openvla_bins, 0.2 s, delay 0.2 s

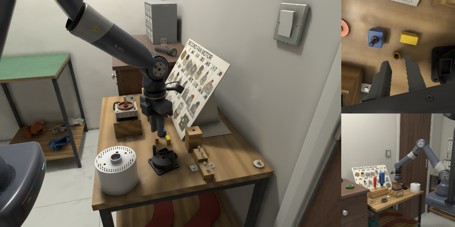R -45 57 732, 2 86 50, 67 36 -65, 24. Base. Camera 468, -1 -87 -50

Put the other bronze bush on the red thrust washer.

128 139 135 128 128 128 62 128 128 128
